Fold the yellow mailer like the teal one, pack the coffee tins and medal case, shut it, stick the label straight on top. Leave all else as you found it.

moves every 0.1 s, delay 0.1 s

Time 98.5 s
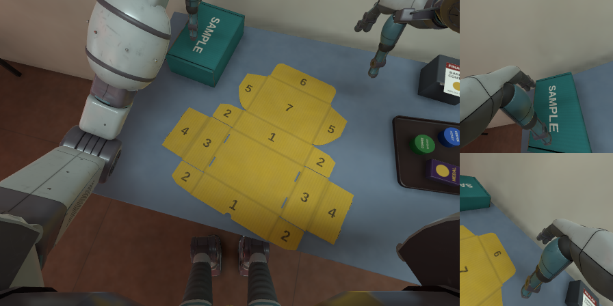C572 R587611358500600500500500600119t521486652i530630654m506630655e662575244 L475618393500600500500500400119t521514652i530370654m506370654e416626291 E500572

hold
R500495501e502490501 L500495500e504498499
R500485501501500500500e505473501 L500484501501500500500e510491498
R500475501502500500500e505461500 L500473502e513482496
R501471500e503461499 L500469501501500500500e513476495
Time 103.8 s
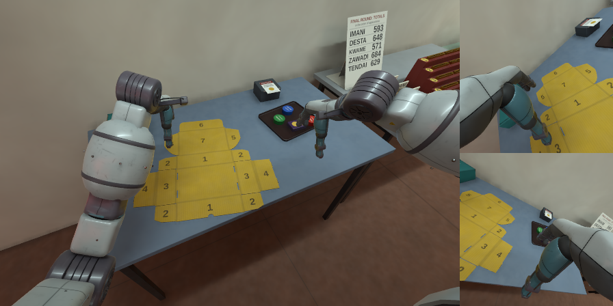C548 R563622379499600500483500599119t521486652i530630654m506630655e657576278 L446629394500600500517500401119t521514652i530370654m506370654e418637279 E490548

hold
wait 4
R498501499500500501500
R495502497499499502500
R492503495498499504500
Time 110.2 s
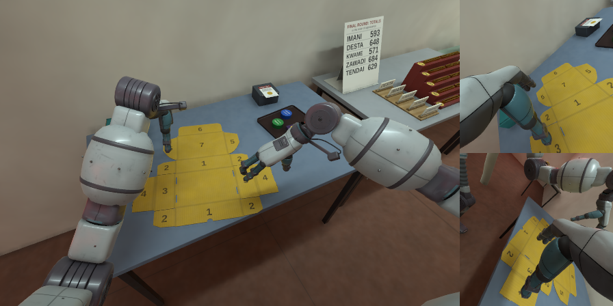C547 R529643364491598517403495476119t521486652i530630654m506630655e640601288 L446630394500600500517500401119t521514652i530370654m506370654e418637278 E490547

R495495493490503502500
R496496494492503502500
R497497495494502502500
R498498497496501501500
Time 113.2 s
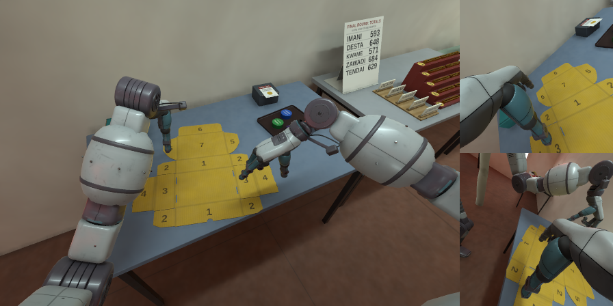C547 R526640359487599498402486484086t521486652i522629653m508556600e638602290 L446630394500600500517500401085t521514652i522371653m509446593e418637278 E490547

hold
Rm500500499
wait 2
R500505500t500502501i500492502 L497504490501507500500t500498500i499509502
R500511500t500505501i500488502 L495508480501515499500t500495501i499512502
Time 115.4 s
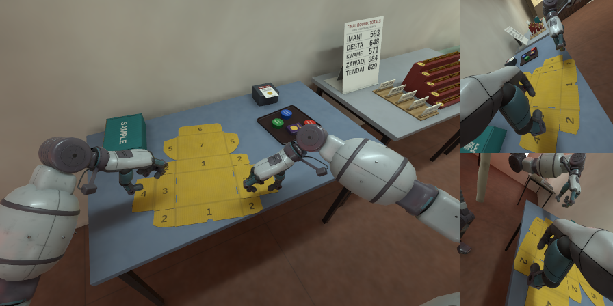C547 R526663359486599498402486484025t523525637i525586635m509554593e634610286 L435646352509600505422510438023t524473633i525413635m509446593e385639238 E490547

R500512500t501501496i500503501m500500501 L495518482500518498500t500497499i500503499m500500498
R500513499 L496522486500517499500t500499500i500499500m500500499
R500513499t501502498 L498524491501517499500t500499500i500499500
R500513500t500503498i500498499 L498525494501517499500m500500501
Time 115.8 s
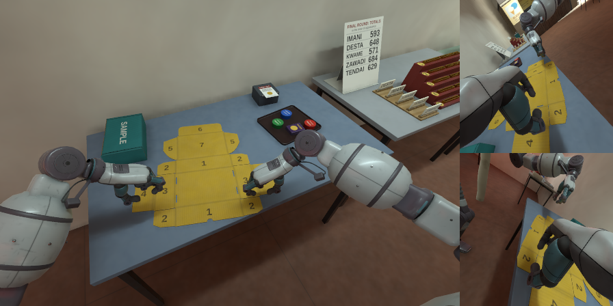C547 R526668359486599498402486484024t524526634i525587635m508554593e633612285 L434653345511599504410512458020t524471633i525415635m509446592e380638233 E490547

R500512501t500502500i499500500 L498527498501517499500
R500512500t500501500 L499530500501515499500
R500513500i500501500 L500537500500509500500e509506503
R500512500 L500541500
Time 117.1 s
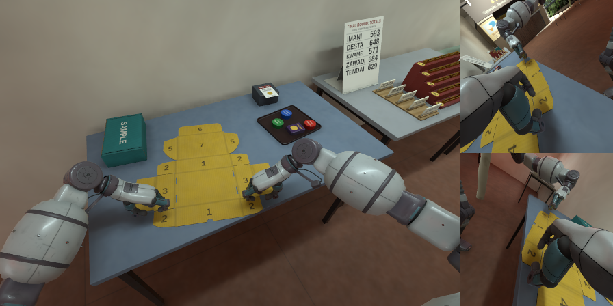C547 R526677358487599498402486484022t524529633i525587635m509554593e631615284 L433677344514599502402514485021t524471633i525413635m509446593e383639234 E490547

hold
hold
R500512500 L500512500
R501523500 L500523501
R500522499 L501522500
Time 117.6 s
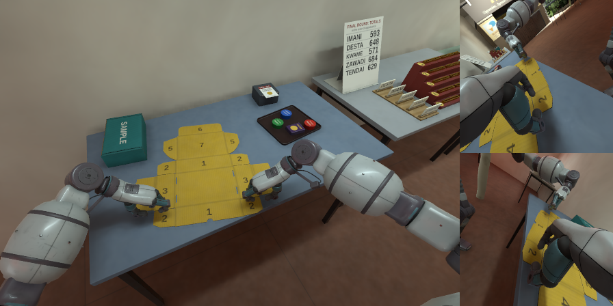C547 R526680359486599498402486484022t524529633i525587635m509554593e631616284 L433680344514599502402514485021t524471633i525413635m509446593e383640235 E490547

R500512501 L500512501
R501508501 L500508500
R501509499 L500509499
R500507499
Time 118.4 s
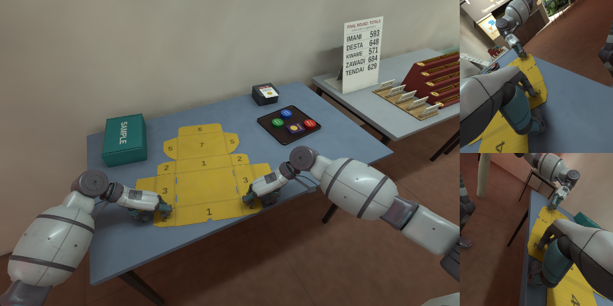C547 R527686359487599498402487485020t524530631i525587635m509554593e629618283 L433687344513599502402514484021t524471633i525413635m509446593e385641234 E490547

R489501498 L510502503
R483503497t501498502 L515502503
R487503498 L512502502t501501501
hold
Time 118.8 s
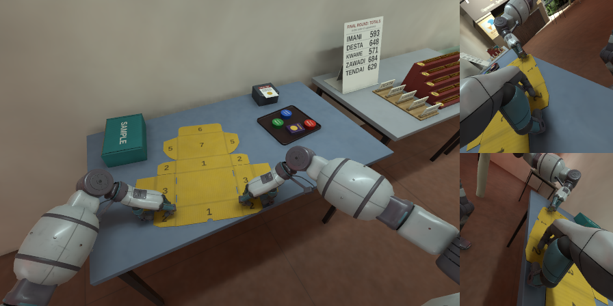C547 R523685359488599498402488485024t525527634i525587635m509554593e627619284 L436686345513599502402513484022t524472633i525413635m509446593e386642235 E490547

Rt500502500 Lt500498500
hold
R496504499t500503499 L504503501t500497500
R496501499t500504499 L504500501
R496497499t500505499 L504496501t500496500
R496492499t500506499 L504491501t500495499
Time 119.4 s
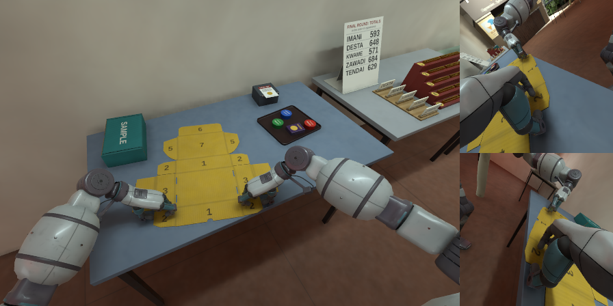C547 R523685358488599498402488484025t524525635i525587635m509554593e627619284 L437686345513599502402513484024t524474634i525413635m509446593e387642235 E490547

R496487499 L504486501t500494498
R494485498t499508497 L505485501t500493497
R492486498t499509497 L507486500t500492497
R489486498 L511486501t500491497
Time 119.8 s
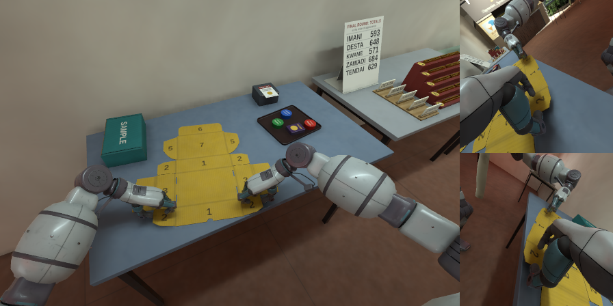C547 R522680358487599498402487485026t524525635i525587635m509554593e628618284 L438681345513599502402513484025t524475635i525413635m509446593e386641236 E490547

R485486497t500510496 L514487502t501491497
R480488496499500503500t500511496 L519489503500500497500t501490497
R476492496499499505500 L524492503500500495500
R472498495498499508500t500511497 L527497504500501492500t501490498e518511503
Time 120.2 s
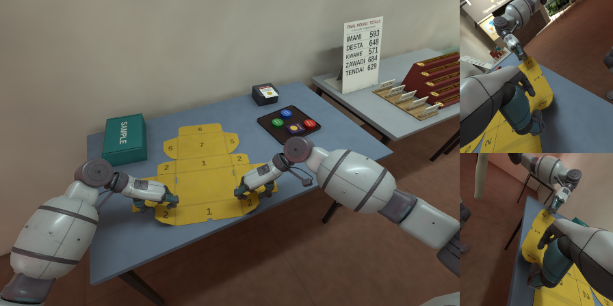C547 R519674358487599499402487485025t524526633i525587635m509554593e628617287 L440675346513599503402513484023t524473633i525413635m509446593e386640238 E490547

R471503495497500510500 L528503505500501490500
R472507496497500511500t501503503 L528506505501500489500t502497504
R474507497498499512500t502496507 L526507505501500488500t502504507
R476501498498500512500t501494505 L523503505502500487500t501507505
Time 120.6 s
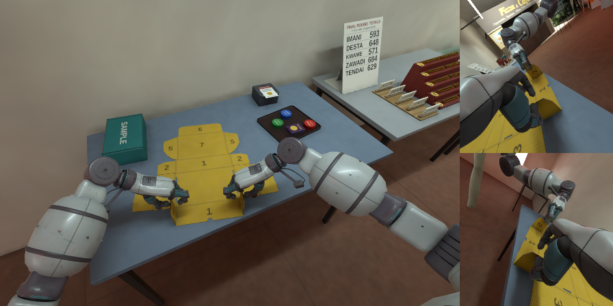C547 R507671355474597496405474485012t524539628i525587635m509554593e623622286 L453672347525597504405526484011t524461628i525413635m509446593e393644238 E490547

R479500496498500512500t500494505 L520500503503500488500t501506503
R482507495498500511500t500494504 L519508501502500489500t500506503
R484512496499500509500t500495503e487513492 L517510502502500491500
R486513498499500507500t500496502 L513513502501500493500t500503501
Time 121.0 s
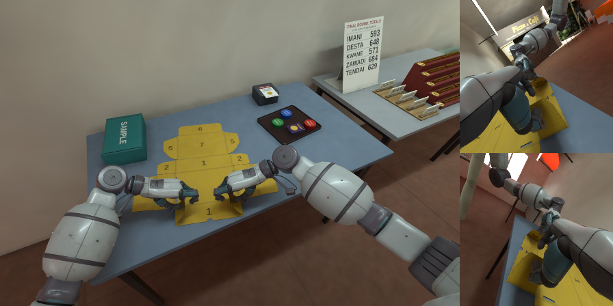C547 R497672354458590493411457486019t524532634i525587635m509554593e616629282 L463673349542590507411543486019t525469634i525413635m509446593e401649237 E490547

R489515498499500505500t500497501 L511515502501500495500t500502500
R491518498 L509518501500500497500
R493517498500500501500t500499499 L507517501500500499500t499501499
R496511499t500500499 L504511500
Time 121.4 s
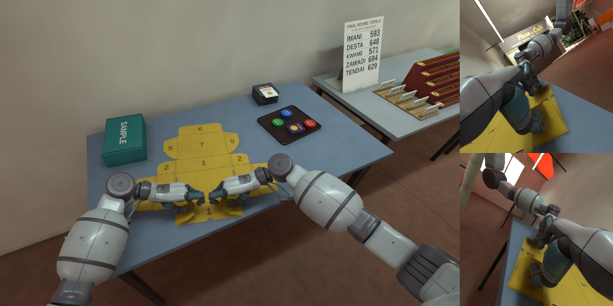C547 R491678353451587492414450486023t524528635i525587635m509554593e611634280 L468679350550587508415550486022t525472635i525413635m509446593e406651237 E490547

R500505500t500501498 L501504500
R506490505500500498500t500501499 L492489503499500502500t499500499
R514473512500500496500 L482473508499500504500t500499499
R521467524501500495500t500500499 L472466516500500505500
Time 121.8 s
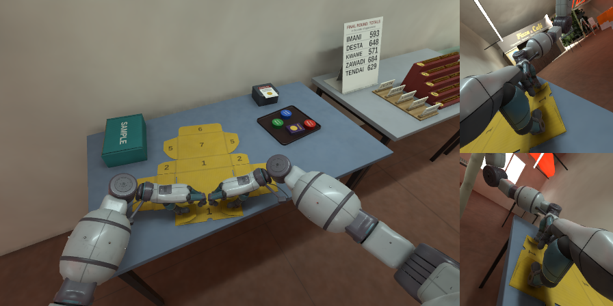C547 R492678354453588492413453486022t524528634i525587635m509554593e611633281 L468679350547588507413548486022t524472633i525413635m509446593e405650237 E490547

R524476530500500495500 L468476520499500505500t500499500
R522485536500500495500t500501500e502482524 L467486526498500506500
R522491541501500494500 L467491532498500506500
R519498544501500493500 L469497535499500506500
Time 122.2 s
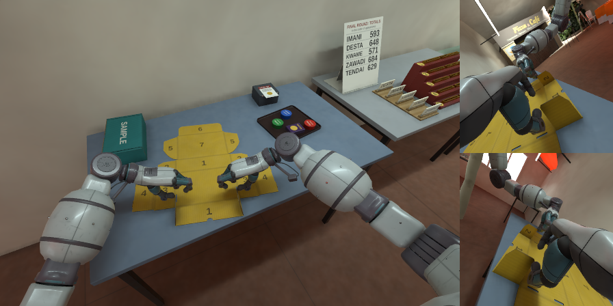C547 R502666366460591494410460485022t524529633i525587635m509554593e615625291 L454668359540592507410540485021t524471633i525413635m509446593e397644248 E490547

R516504543501500493500 L471503536499500506500
R513507543501500493500 L473507537499500507500
R512509544501500493500 L475509538499500507500
R511511544501501493500 L476511538499500507500
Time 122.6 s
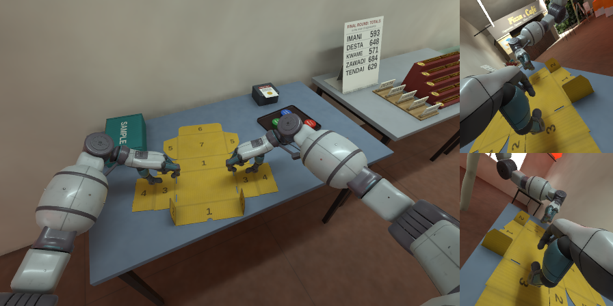C547 R510667385469595495406469485021t524529634i525587635m509554593e609620302 L441668375531595505406532485021t524471633i525413635m509446593e394635263 E490547

R511511545502501494500 L476511539500499507500
R512513544502500493500 L475512538500499507500
R511516540502500493500e472483529 L477516535500500507500
R507526530502500493500e474489522 L484527526500500508500
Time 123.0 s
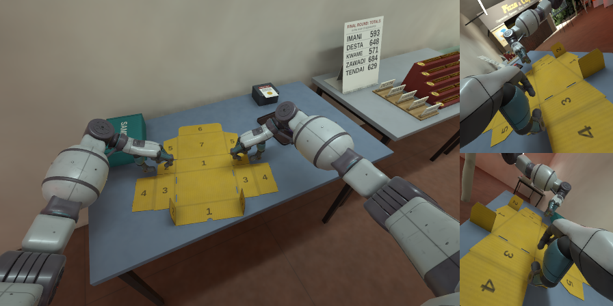C547 R515672405478597496404477484021t524529634i525587635m509554593e597615315 L429673391523597503404523484021t524471633i525413635m509446593e396625280 E490547

R504535517502500493500e477497513 L491535516499499507500
R500531506 L498531506499500505500
R497515502 L502514503
R491505498 L510505501
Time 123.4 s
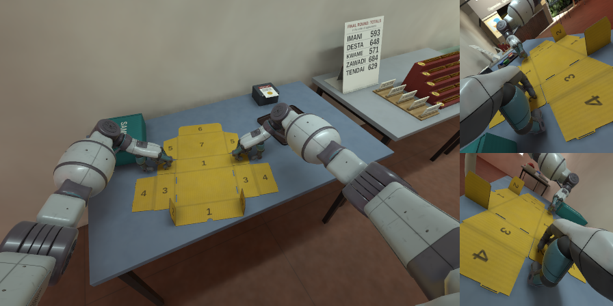C547 R517684413485599497402485484021t524529634i525587635m509554593e587612321 L424686399515599501402515484021t524471633i525413635m509446593e401619290 E490547

R485504495 L516504500
R488504496500500499500 L511502501
hold
hold
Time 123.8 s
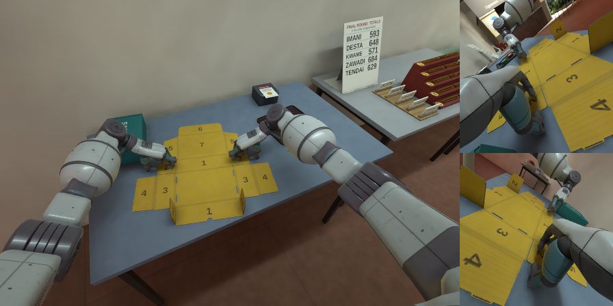C547 R514685414487599498402487484024t524527634i525587635m509554593e585612323 L428687401513599502402513485023t524473634i525413635m509446593e403619292 E490547

R496501499 L505500502t500497499
R496497500t500504498 L505496502
R495492500 L505490502t500496499
R495487499t500505497 L504486502t500495498
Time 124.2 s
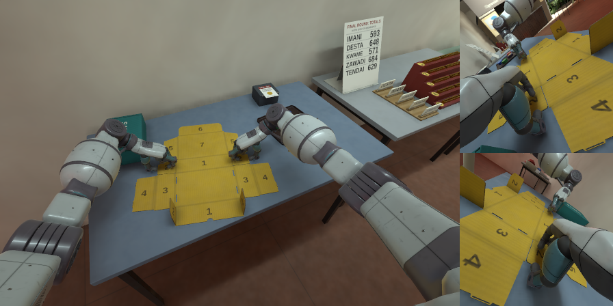C547 R514684414487599498402487484024t524526635i525587635m509554593e585612322 L428686400513599502402513485024t524474635i525413635m509446593e403619291 E490547

R493485498500500501500 L506484501501500499500
R491486497t500506497 L508486500t500494497
R488487497 L511487501t500493497
R485487497t500506498 L514488502
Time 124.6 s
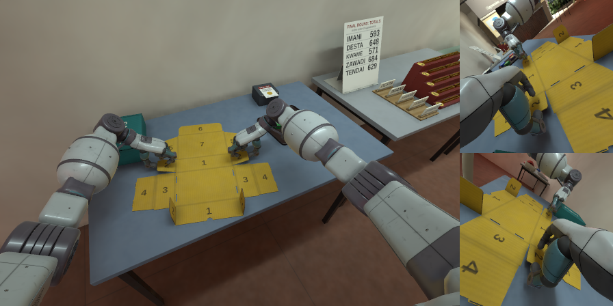C547 R513678414487599498402487485024t524527633i525587635m509554593e587611322 L429679401513599503402513484024t524474634i525413635m509446593e401619291 E490547

R480490496499500503500 L519490503500500497500t500493498
R476493495499500505500t499506499 L524493503500500495500
R472498495498499507500t499506499 L527497504500501493500t500493499
R470504495497499509500t500505500 L528503505500501491500t501495500
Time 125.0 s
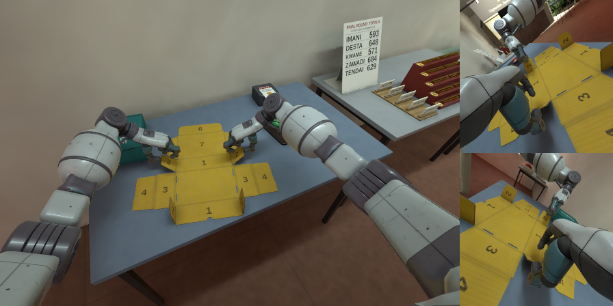C547 R507671414484599499402484485021t524529630i525587635m509554593e587611324 L435672403516599504403516484020t523470630i525413635m509446593e402620292 E490547

R471508496497500511500e487511498 L527507505501500489500t502498502
R473510497497500512500t502497506e487512497 L525509505501500488500t503503505
R476509497498500512500t501494506 L522508505501500487500t502506506
R478499498499500512500t501495505 L521497506503500487500t501505505
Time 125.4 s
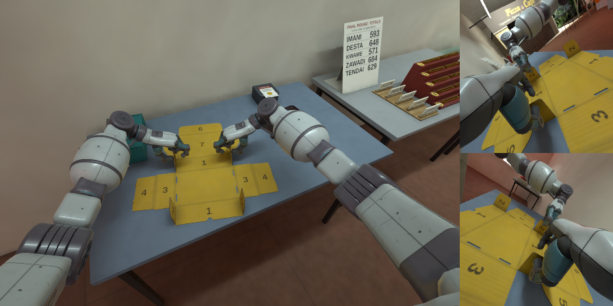C547 R495671410470595495406470485016t524535630i525587635m509555593e582614321 L447673402530595504406530485015t524465630i525413635m509446593e408623291 E490547

R482504496498500511500t500495504 L519503502502500489500t500504504
R483512494498500510500 L517512500501500491500t500504502
R486515497499500508500t500497501 L513515502501500493500t500503501
R489516498499500505500 L511516503501500495500
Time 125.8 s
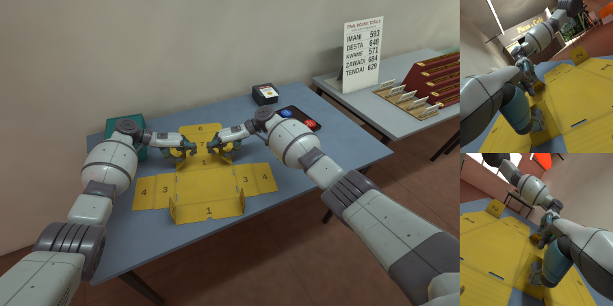C547 R486672410455589493412454486022t524529635i525587635m509555593e574618321 L456674405545589507412546486021t525471635i525413635m509445593e415624293 E490547

R491516499 L509517502501500497500t500501500
R493517498t500500499 L507517500
R496511498 L504511499t500500499
R500505498t500501498 L500504499t499499499
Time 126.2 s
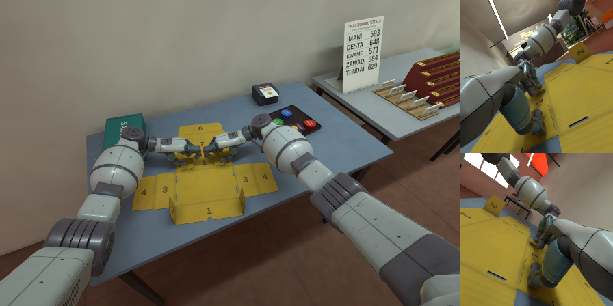C547 R482678409451587492414450486024t525527635i525587635m509555593e568620320 L460680406550586508415550487023t525473635i525413635m509446593e419623295 E490547

R509489497500500498500 L492488495499500503500t500498498
R520471495500500495500t502501499 L482470489498500505500
R532462491501500494500t501501499e548494491 L473462480499500506500
R539468484501500494500t500501500e550492488 L468469472499500507500
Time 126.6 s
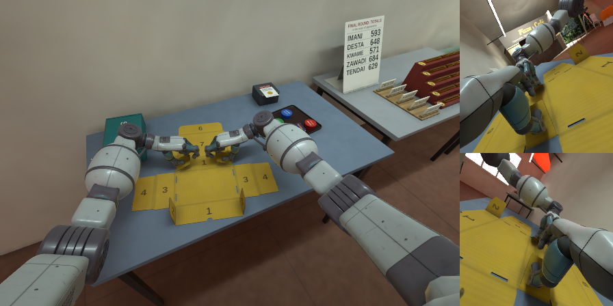C547 R486673407455589493412455486023t524528633i525587635m509555593e576620317 L456674402545589507412546486021t524471633i525413635m509446593e414625290 E490547

R544483480500500494500e548496484 L464484467498500507500
R546491482500500494500e544496483 L462491468498500506500
R548502485500500493500e540495483 L460502471498500506500
R547510485500499493500e535495484 L460511471498500506500
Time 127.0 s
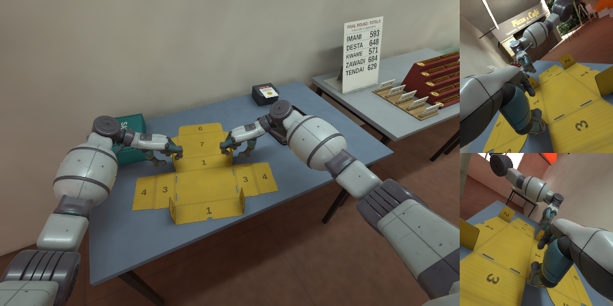C547 R505663401465593495408464486022t524529633i525587635m509555593e597617312 L440664391535594506408535485021t524471633i525413635m509446593e400629278 E490547

R547515485500499493500e531495483 L460516471498501506500
R547515486501500493500e529495483 L460516472498501507500
R546516486501500493500e528493483 L461516473499500507500
R544523486500499493500 L463522473498500507500
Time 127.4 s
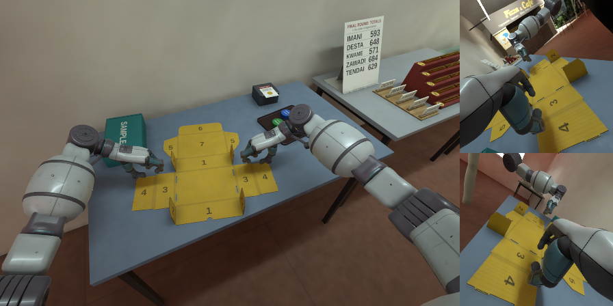C547 R526668395475597497404475485022t524529633i525587635m509555593e612615304 L422670378525597505404526485021t524471633i525413635m509446593e389630267 E490547

R533531490500499493500 L471532480498500507500
R520537495501500493500 L482538489498500507500
R509533497 L493533495
R501517500 L500517500
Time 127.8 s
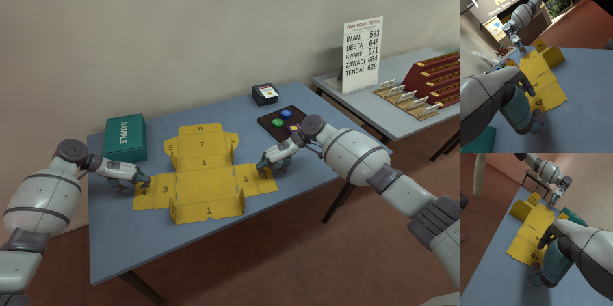C547 R541681390485599498402485484022t524529633i525587635m509555593e618615300 L409683370515599502402515484021t524471633i525413635m509446593e384631259 E490547

R492505500 L509505502
R486504497 L515503501
R488503497 L511502501
L504502501t500499501
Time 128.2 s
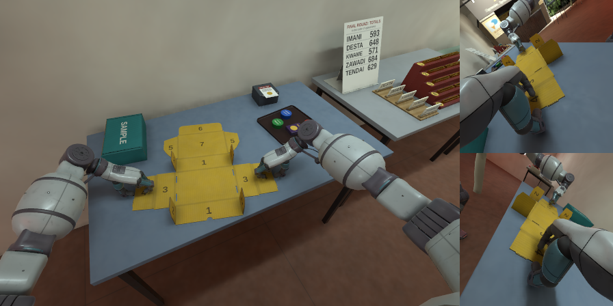C547 R539685390486599498402486485022t524528633i525587635m509555593e616617300 L412687370514599502402514484022t524472633i525413635m509446593e386632260 E490547

Rt500502500
R495504498
R495503499 L503503501t500497500
R496500500t500503499 L503500503
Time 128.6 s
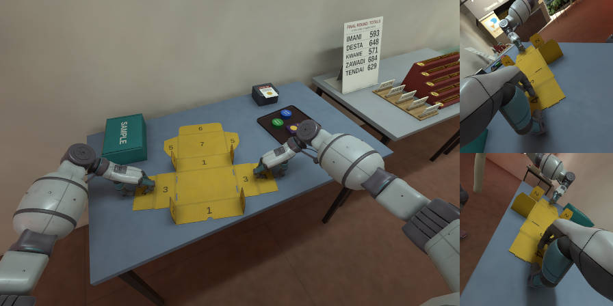C547 R539685390487599499402487485024t524527634i525587635m509555593e616617300 L412687370513599502402513484023t524473634i525413635m509446593e386632260 E490547

R496496502t500504499 L504496505
R495492502 L504491504t499496499
R495487501t500505498 L504487502t499495498
R494486499t500506498 L505485501t499494497
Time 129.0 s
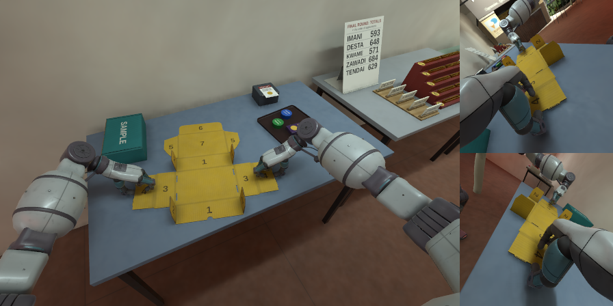C547 R538683390487599498402486485024t524526634i525587635m509555593e617616299 L413684370513599502402514484024t524474635i525413635m509446593e386632260 E490547

R492486498 L507486501t499493497
R488487498t500507497 L510487502
R485487498e501496504 L514487502t500492497
R481491497499500502500t500508497 L519490503501501498500
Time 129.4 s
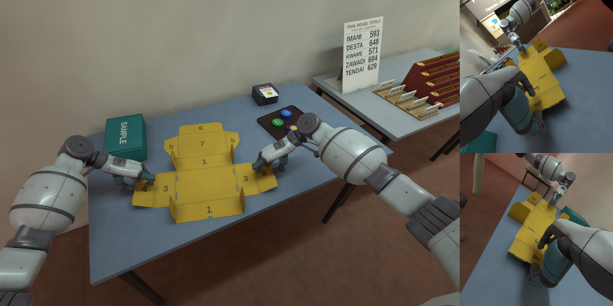C547 R536676390487599499402487485024t524526634i525587635m509555593e617615300 L414678371513599502402513484024t524474634i525413635m509446593e385631261 E490547

R477497496499500504500 L522497504501501496500t500491497
R475507496498499505500t499509498 L524508504500501495500
R474518496498499504500t499509498 L524519504499501495500t500492500
R476529496498499504500 L521529505499500496500
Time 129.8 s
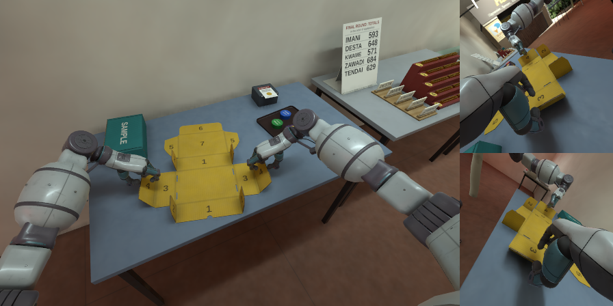C547 R530672391483599499403483485019t523532627i525587635m509555593e616614304 L421673374517599504403517485017t522467626i525413635m509446593e386632264 E490547

R479538497t501502506 L518537505499500496500t503501508
R484543499t502493511 L514540505t503510512
R487516505500500502500t502495506 L508512510t502505505
R495497502t501495504 L504497503t501505503
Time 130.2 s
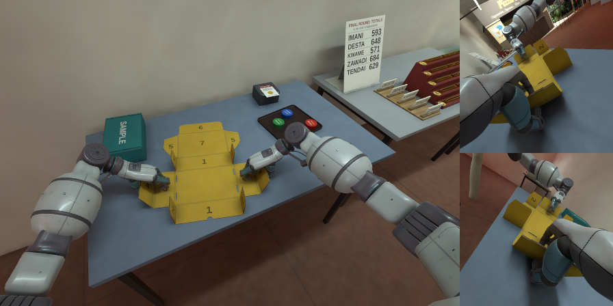C548 R524683386480598496403480485017t524534632i525587635m509555593e612620297 L428684371521598503403521484018t524468634i525413635m509445593e392636258 E490547

R497501492500500501500t501495504 L505501494
R495490495499500503500t500496502 L505490496500500497500t500502500
R492477499499500506500 L507477501500500494500t500501500
R487473499498500507500 L511473502500500493500t500500499
